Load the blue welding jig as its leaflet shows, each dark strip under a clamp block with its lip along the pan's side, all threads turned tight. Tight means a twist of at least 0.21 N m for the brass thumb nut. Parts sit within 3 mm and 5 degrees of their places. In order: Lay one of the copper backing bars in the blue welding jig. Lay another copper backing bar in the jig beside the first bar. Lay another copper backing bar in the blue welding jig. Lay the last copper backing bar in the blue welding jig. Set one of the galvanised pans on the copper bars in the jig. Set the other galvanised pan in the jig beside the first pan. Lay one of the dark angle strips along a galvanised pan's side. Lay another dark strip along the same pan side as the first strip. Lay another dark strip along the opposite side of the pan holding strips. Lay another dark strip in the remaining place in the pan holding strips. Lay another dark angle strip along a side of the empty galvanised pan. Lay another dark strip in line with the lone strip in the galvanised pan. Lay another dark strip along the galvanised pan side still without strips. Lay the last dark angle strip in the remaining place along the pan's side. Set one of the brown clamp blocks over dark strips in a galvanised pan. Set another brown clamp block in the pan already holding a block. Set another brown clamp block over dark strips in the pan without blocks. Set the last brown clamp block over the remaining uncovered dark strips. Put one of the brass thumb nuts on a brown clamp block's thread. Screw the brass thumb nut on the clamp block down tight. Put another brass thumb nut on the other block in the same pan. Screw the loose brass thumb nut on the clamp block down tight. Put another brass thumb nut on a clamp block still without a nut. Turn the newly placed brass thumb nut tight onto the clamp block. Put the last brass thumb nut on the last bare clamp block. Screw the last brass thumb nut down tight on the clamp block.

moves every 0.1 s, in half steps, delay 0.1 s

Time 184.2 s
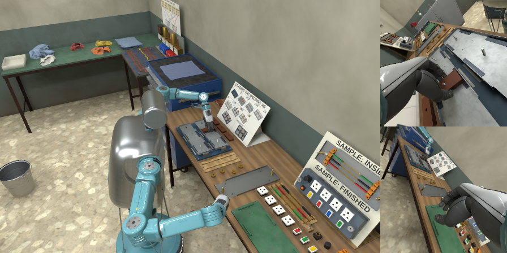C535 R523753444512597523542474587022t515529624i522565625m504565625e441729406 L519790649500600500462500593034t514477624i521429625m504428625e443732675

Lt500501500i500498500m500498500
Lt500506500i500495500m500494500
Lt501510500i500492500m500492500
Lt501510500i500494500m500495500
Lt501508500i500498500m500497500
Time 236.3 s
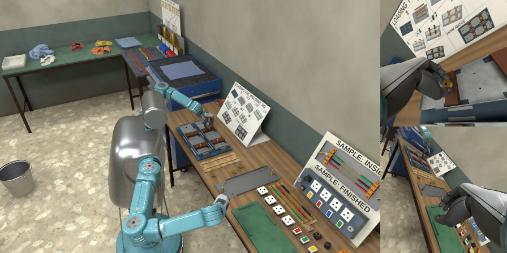C535 R523753445512597523542474587022t515529624i522565625m504565625e441728406 L519785649499600500416500446017t515469624i525436625m506437625e437726676

L502500498500602500500
L500500498500594500500
L500500498498590498500
L500500498498588498500
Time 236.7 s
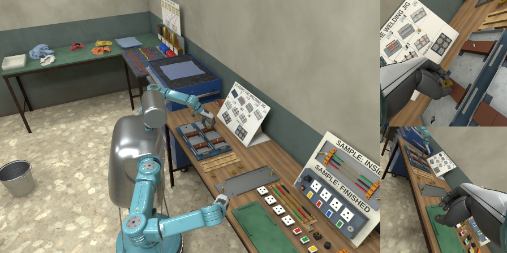C535 R523753445512597523542474587022t515529624i522565625m504565625e441729406 L519785650499600500401499513017t514469624i525437625m506436625e427730677

L500500498500586500500
L500500498502584500500
L500500498500590500500
L500500498500596500500
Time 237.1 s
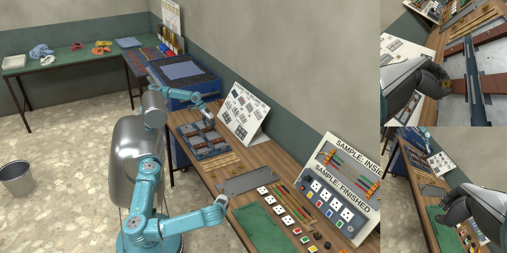C535 R523753444512597523542474587022t515529624i522565625m504565625e441729406 L519785650500600500427499568017t514469624i525436625m507436625e433729676

L499500496500604500500t506469486m499516493e580486484
L499500496500610500500
L499500496500612500500
L499500496500614500500e602496458
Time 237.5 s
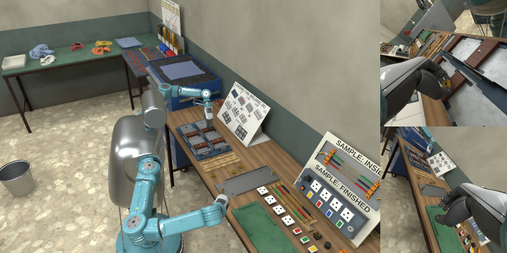C535 R523753445512597523542474587022t515529624i522565625m504565625e441728406 L519785650500600500495500600017t515469624i525437625m506437625e452727672

L497500496500614500500
L498500498502614502500e588488446
L498500498502614502500
L496500499502614502500i496517494m500513494
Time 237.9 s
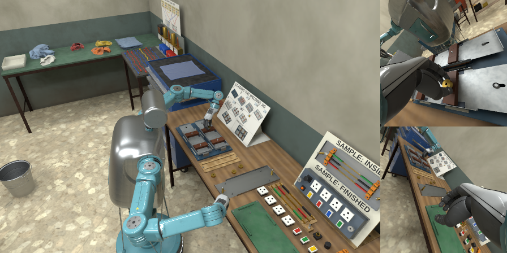C535 R523753444512597523542474587022t515529624i522565625m504565625e441729406 L519785649501600499570500571017t516470624i525437625m506438624e471726661

L496500499502604500500e539492469
L496500501502590500500
L498500500502560502500
L498500502502526502500
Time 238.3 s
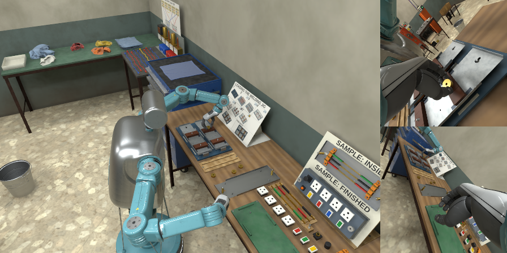C535 R523753444512597523542474587022t515529624i522565625m504565625e441729406 L519785649500600499599500517018t517470624i524436625m507438624e477725656

hold
hold
L496498503502496500500t501478492i498512496m499509496
L496498503502488500500t500495499i499503499m500502499
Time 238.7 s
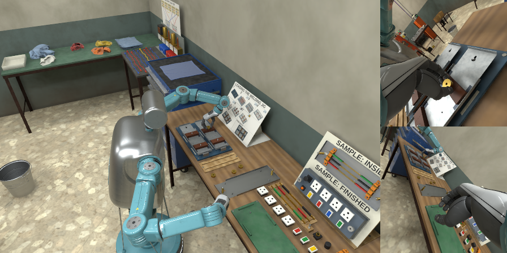C535 R523753444512597523542474587022t515529624i522565625m504565625e441729406 L519785649500600499599500515018t517470624i524436626m506438624e477725656

L498498502502474500500t500501500i500499500m500499500e496494503
L498498502502458500500t501501500i500498500m501498500
L498498502502428500500t501501500i500498500m500498500
L498500502502402500500t501501500i500498500m500498500
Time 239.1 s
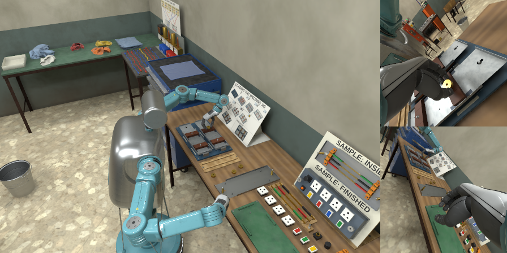C535 R523753444512597523542474587022t515529624i522565625m504565625e441729406 L519784649500600500589500545023t517473625i525434626m507436625e475725658

L498500502500388500500t500504499i500496500m500495500e445506544
L498500502500382500500
L500498500500382500500t499502500i499498500
L500500500498382500500e399498550
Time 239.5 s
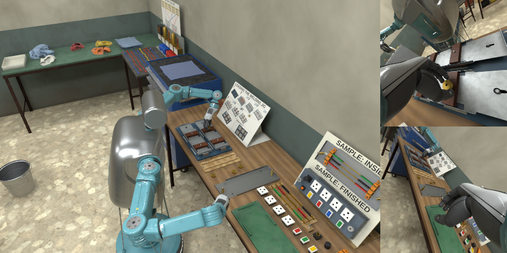C535 R523753444512597523542474587022t515529624i522565625m504565625e441729406 L519785649500600501527499596031t516477624i524431626m507431625e461727668

L500498502498382498500
L498498502500384498500t499499500
L498500500500390500500
L500500498500396498500
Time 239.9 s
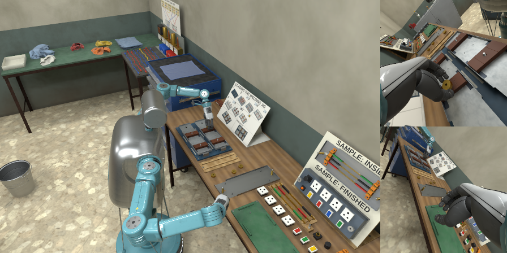C535 R523753444512597523542474587022t515529624i522565625m504565625e441728406 L519785650499600501448499585031t515476624i524431626m507431625e440727675

L500500498500402498500
L500498498500410498500
L500498498500414498500
L500498498498414498500
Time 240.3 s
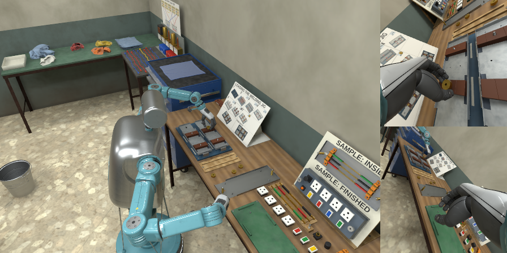C535 R523753444512597523542474587022t515529624i522565625m504565625e441728406 L519785649499600501406499534030t515476624i524431626m507431625e428730677

L500498500498414498500
L500500500500410500500
L502500500502406500500
L502500500502400498500
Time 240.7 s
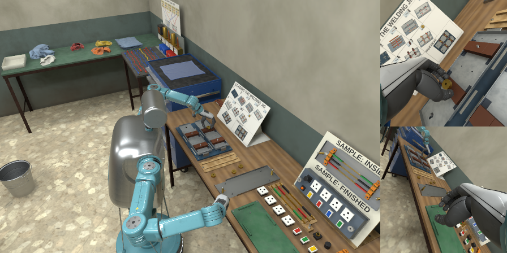C535 R523753444512597523542474587022t515529624i522565625m504565625e441728406 L519785649499600500405499470030t515476624i524431626m507431625e431729676

L502500502500392500500e585474487
L502502502500386500500
L502502500500384502500e614468464
L500504498500386502500
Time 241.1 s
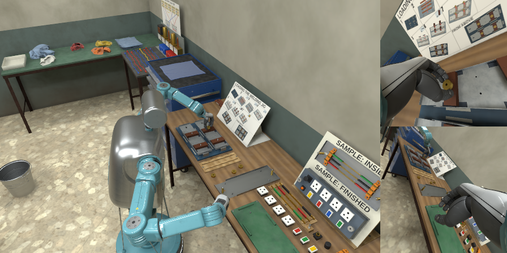C535 R523753444512597523542474587022t515529624i522565625m504565625e441729406 L519785649500600499455499411030t515476624i524431626m507431625e451724672

L500500500502396502500e592484456
L498500500503414504500
L498500500500450502500
L500502498500482502500
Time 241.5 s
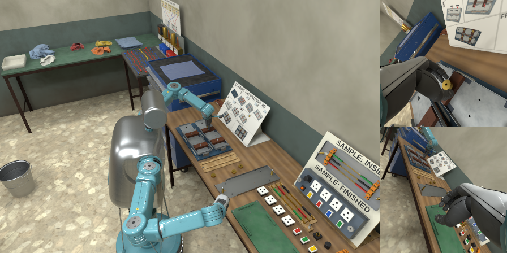C535 R523753444512597523542474587022t515529624i522565625m504565625e441729406 L519785649500600500513500401030t515476624i524431626m507431625e464723665

L500500500
hold
L500500500500500500500
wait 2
Lt500495500i500506500m500504501
